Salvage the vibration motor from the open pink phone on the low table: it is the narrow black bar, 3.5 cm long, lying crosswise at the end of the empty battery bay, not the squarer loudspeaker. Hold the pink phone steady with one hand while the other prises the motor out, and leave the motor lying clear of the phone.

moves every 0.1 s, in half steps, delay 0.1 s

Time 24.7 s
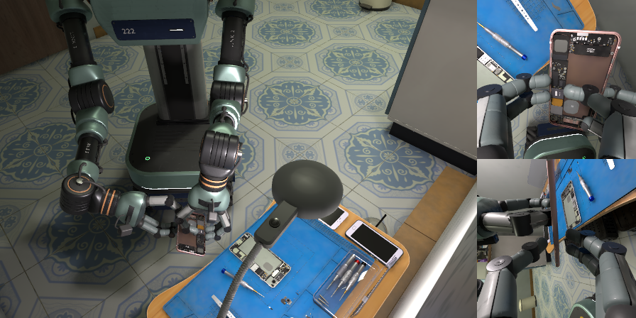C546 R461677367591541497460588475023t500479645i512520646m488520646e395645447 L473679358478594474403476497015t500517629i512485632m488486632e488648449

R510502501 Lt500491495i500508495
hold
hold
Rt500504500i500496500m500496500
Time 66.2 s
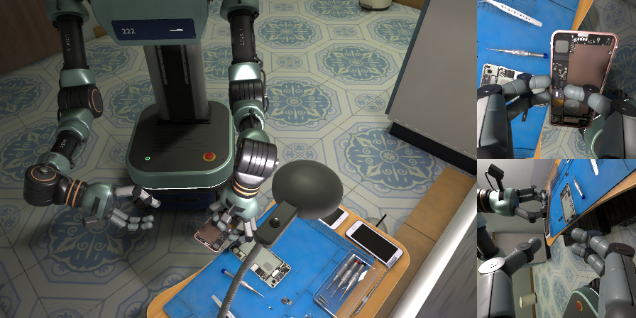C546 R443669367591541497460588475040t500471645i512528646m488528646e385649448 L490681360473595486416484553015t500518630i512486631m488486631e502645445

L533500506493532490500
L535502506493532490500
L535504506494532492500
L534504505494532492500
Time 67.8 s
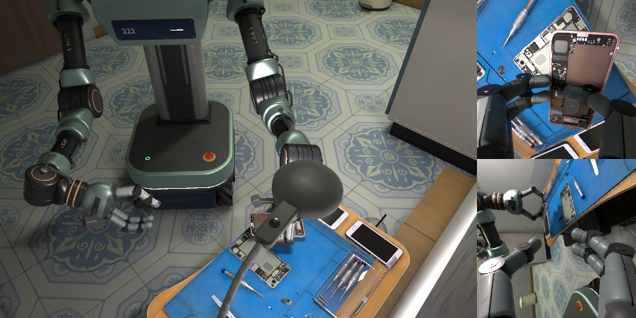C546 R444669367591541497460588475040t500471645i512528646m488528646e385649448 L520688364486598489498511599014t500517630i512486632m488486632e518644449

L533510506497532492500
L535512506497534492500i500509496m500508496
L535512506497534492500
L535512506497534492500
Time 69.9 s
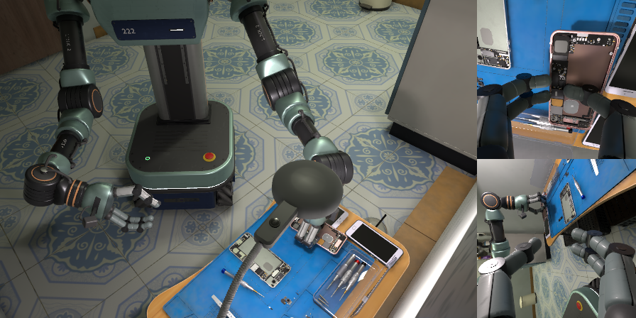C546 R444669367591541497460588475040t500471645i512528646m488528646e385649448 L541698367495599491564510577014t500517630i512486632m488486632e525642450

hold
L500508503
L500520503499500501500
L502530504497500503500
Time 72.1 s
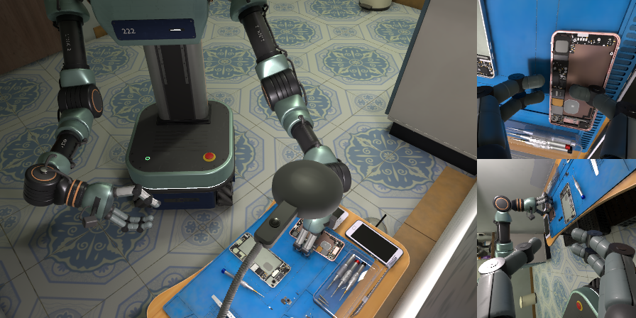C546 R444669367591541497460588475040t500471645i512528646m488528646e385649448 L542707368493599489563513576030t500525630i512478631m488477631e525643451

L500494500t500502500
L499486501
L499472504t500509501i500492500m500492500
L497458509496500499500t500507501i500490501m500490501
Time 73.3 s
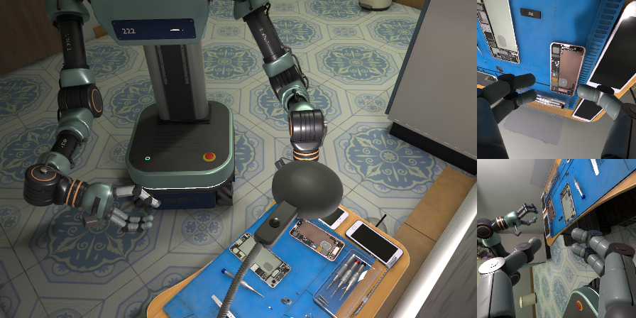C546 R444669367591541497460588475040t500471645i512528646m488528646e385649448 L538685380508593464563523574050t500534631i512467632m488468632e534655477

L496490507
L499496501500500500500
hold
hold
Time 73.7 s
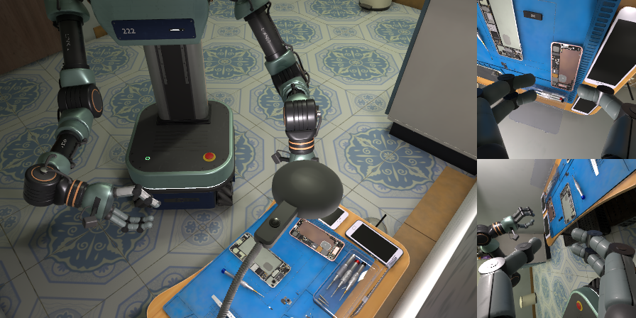C546 R444669367591541497460588475040t500471645i512528646m488528646e385649448 L537682382510591460563525573050t500534631i512467632m488468632e535655480

hold
hold
hold
hold
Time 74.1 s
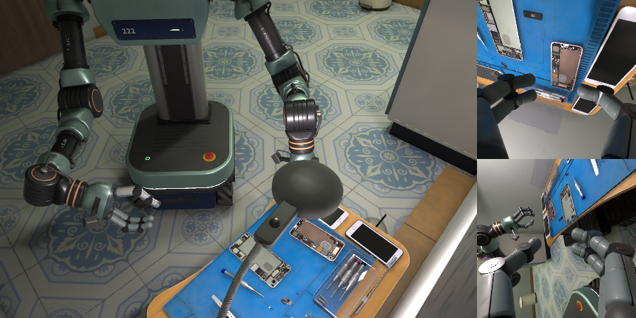C546 R444669367591541497460588475040t500471645i512528646m488528646e385649448 L537682382510591460563525573050t500534631i512467632m488468632e535655480

hold
hold
hold
hold
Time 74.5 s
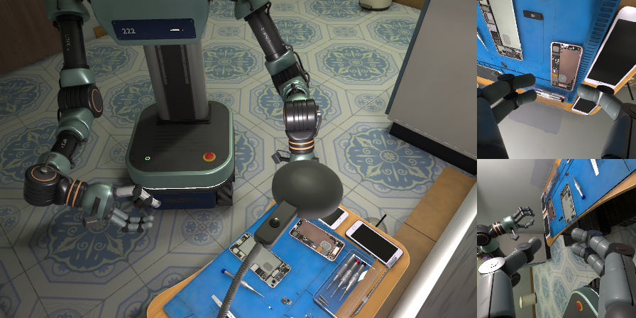C546 R444669367591541497460588475040t500471645i512528646m488528646e385649448 L537682382510591460563525573050t500534631i512467632m488468632e535655480

done
